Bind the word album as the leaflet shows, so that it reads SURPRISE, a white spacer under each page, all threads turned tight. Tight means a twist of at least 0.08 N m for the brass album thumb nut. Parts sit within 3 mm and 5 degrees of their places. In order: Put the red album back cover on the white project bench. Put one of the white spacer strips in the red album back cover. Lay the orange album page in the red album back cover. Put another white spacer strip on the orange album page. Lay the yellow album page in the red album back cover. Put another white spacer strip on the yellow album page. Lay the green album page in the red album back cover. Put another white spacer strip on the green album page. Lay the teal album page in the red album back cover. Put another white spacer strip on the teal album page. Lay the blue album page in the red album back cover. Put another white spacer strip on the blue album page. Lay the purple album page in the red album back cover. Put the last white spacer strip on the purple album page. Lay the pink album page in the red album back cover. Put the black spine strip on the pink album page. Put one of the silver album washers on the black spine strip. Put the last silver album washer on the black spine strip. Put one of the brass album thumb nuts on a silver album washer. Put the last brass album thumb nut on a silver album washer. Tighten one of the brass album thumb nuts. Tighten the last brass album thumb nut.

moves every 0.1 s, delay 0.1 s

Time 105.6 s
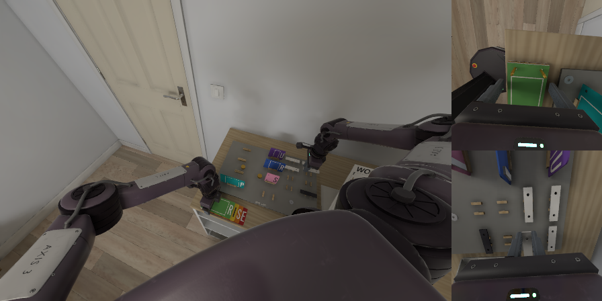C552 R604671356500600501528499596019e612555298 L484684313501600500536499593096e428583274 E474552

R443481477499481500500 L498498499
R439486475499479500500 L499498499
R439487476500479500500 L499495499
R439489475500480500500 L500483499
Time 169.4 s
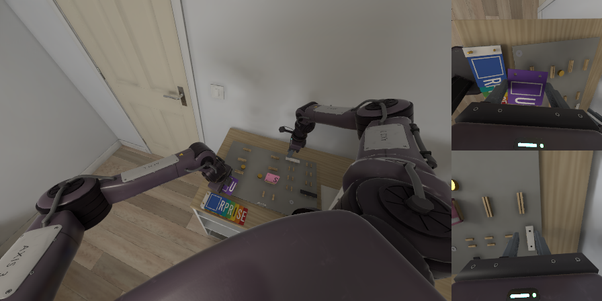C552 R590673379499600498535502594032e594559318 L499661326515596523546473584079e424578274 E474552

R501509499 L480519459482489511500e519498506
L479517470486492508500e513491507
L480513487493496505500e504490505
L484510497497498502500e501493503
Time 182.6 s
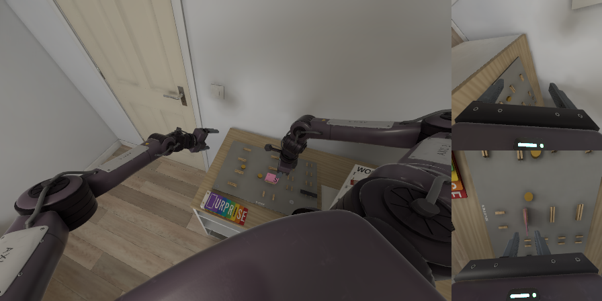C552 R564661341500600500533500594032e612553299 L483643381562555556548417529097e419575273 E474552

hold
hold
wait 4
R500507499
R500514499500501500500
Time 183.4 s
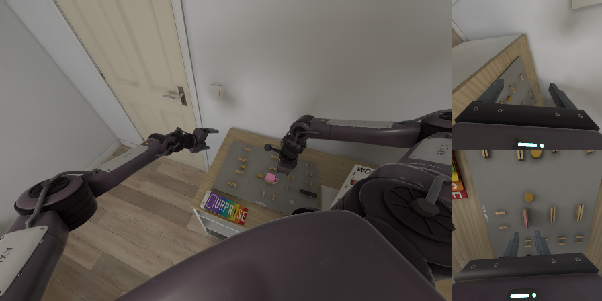C552 R564661341500600500533500594032e612553299 L483643381562555556548417529097e419575273 E474552

R501516498
R501515498
R500508499501500500500
hold
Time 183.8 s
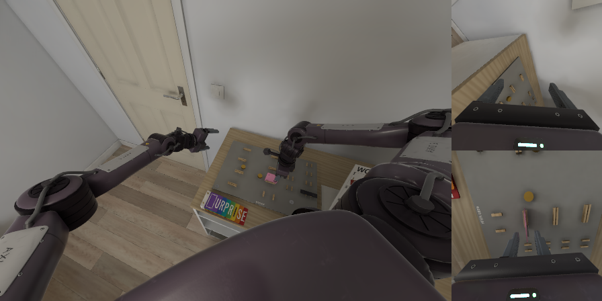C552 R564668341500600499534501594032e610555301 L483643381562555556548417529097e419575273 E474552

hold
hold
hold
R500500499500500500468
Re497499505
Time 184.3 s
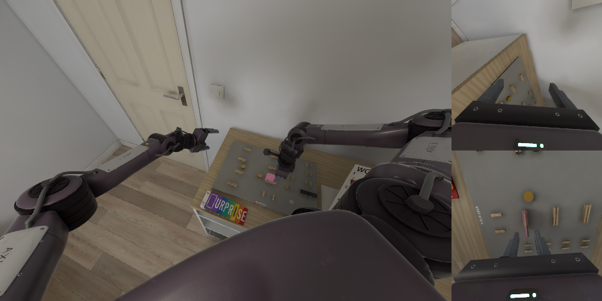C552 R564668341500600500534500594032e610555302 L483643381561555556548417529097e418575273 E474552

hold
R499498499
hold
hold
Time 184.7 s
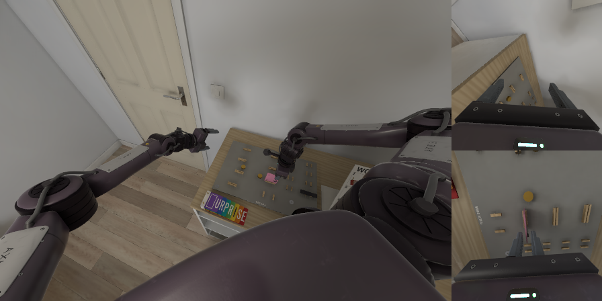C552 R564668341500600500534500594009e610555302 L483643381562555556548417529097e419575273 E474552

hold
hold
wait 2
R500487499
R497476501500501501500
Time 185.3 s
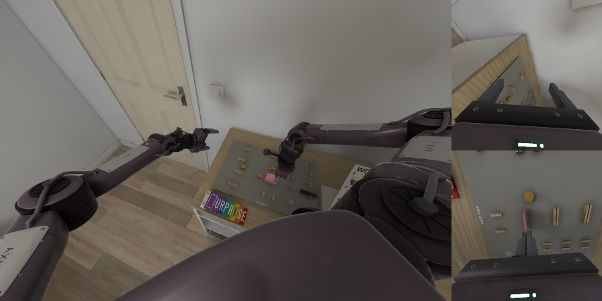C552 R564668341500600500534500594001e610555302 L483643381562555556548417529097e419575273 E474552

R484470509496506504500
R471470516491511508500 L501498497
R461472523488513511500 L511497492
R457475526487515513500e475496531 L524495484
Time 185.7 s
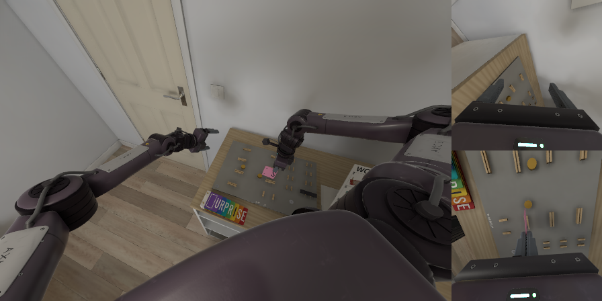C552 R558657346493600493542509590001e609553304 L484643381561555556548417529097e418575273 E474552

R456476527487516513500 L539493476
R457475527487516513500 L550492471
R459476524487515513500 L555495473e515503506
R461478523488514512500 L552500482
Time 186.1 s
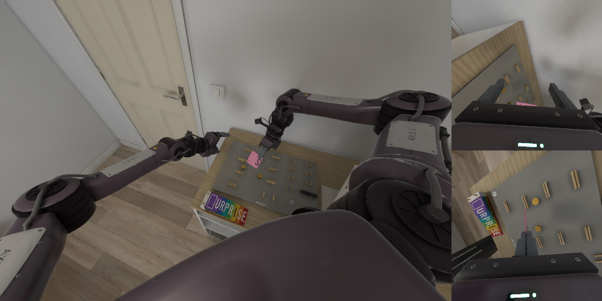C552 R539647357471593478557536574001e598553315 L500641371561555556548417529097e418576272 E474552

R469483519491511509500 L539507496
R479488513494507507500 L522511507
R489493505497504504500 L509507506
hold
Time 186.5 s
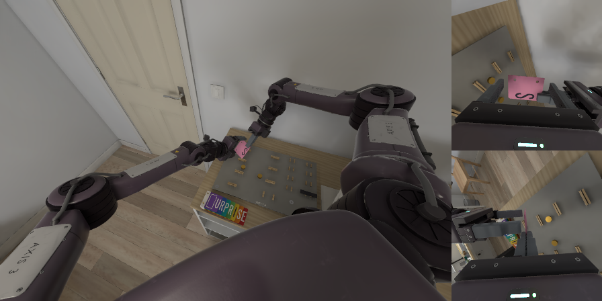C552 R525639366454584471562554557001e588554322 L517644370561555556548417529097e428578275 E474552

hold
R500499497
hold
hold
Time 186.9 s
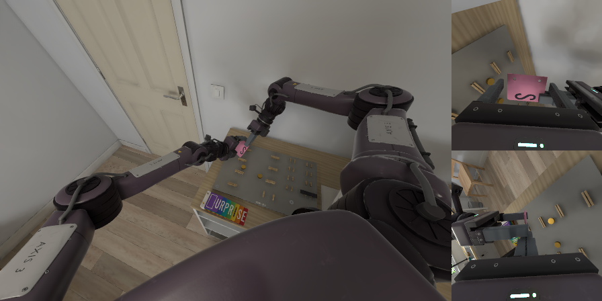C552 R524638367452583471562555556001e589554322 L518644370562555556548417529097e430579275 E474552

R500500499 L499500500
R501500498 L498499499
hold
L499498498
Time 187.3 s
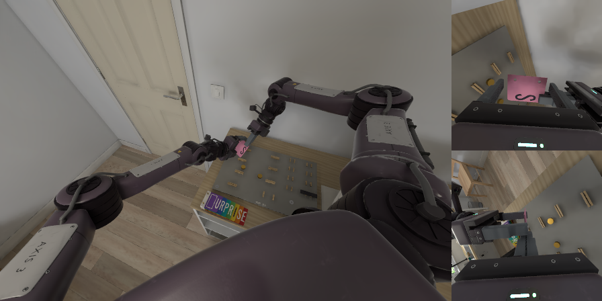C552 R525639367452583471562555556001e588554322 L518644370561555556548417529097e430579275 E474552

R499499498
hold
L500499498500500500460
L499499498500500500460
L499499498500500500460
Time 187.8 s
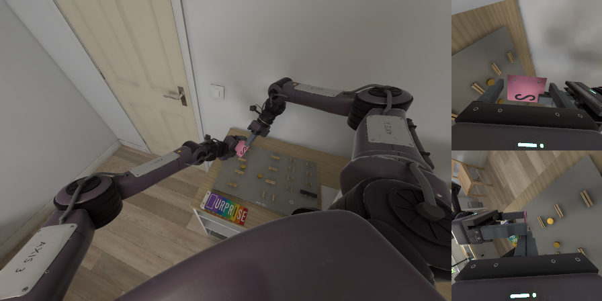C552 R525639367452583471562555556001e589554322 L518644370561555556548417529097e430579275 E474552

hold
L500499498500500500460
L500499498500500500460
L500499498500500500490
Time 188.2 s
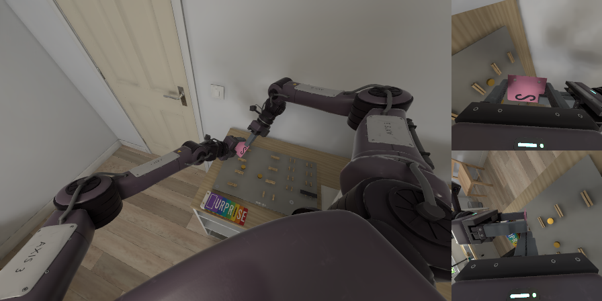C552 R525639367452583471562555556001e589554322 L518644370561555556548417529079e430579275 E474552

L500499498500500500490
L500499498500500500490
hold
hold
hold
hold
R499499498500500500531
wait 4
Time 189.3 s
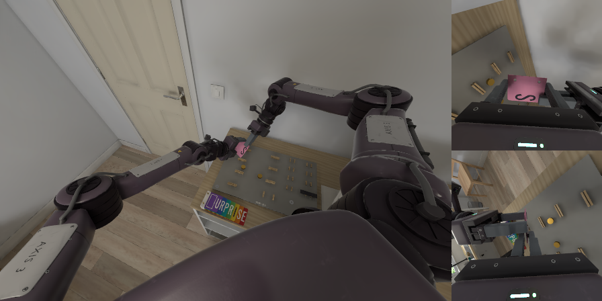C552 R525639367452583471562555556017e588554322 L518644370561555556548417529079e430579275 E474552

hold
R504493500
R512483503501500499500
R525486496502497496500 L495498494499499500500
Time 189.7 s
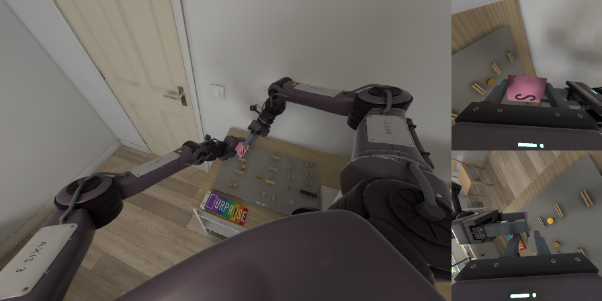C552 R525638367452583471562555556032e589554322 L518644370561556556548417529079e430579275 E474552

R540504482503492491500 L489496485497498502500
R548520471505488487500 L484500475493495505500
R551527466505487486500e518497487 L483509467488492507500
R551528466505487486500 L482516462484490510500
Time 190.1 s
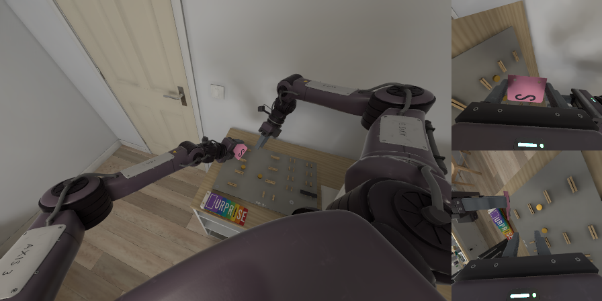C552 R541639361466589471561545565032e595552317 L514644364557561555550421536079e424577274 E474552

R551528467506488486500 L481519459482489511500
R552529467506488485500 L481519458482489511500e501496502
R552529468505487485500 L480519457482489511500e505496504
R550528468505487486500 L480519457481489512500
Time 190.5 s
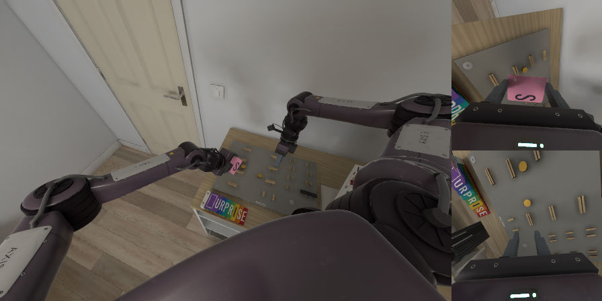C552 R564652348491596475555526579032e605552308 L506652348539581545552441562079e420576273 E474552

R550527468506487486500 L480518457481489512500
R550527469506488486500 L481518456481488512500
R548528470505489486500 L481517456482488512500
R536526477504491489500 L480518457482489511500
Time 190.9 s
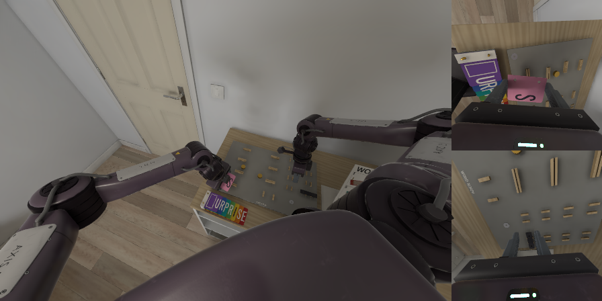C552 R587665335516597484542508590032e612553299 L497660329517595525547470583079e423576275 E474552

R519524487503495494500 L478519460482490510500e516500505
R507518494 L477517472486492508500e511492506
R501509498501499499500 L478514489493495505500e505490505
R500502499 L484510498e501493503
